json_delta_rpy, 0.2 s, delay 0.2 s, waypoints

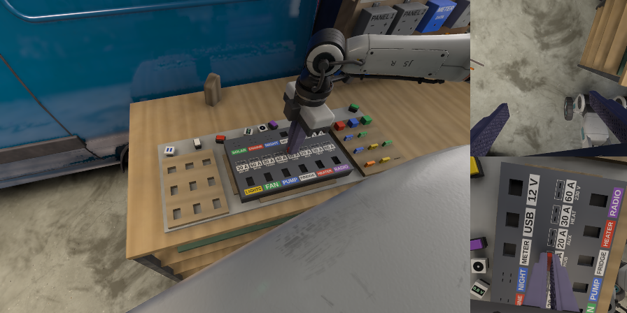R 379 -339 62, 0 0 -100, -98 21 0, 6. L 350 400 276, 0 0 -100, 20 -98 0, 128. Base. Head -28 53. Camera 135 -35 505, 53 -28 -80, -47 -88 0

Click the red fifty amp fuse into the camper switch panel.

{"right": {"position": {"x": 0.0, "y": -0.1, "z": 2.1}, "rotation": {"roll": 0.4, "pitch": 0.1, "yaw": 0.4}, "grip": 0.15}, "left": {"position": {"x": -0.2, "y": 0.1, "z": -0.3}, "rotation": {"roll": 0.0, "pitch": -0.3, "yaw": -0.1}}, "head": {"pan": -0.8, "tilt": -0.4}}
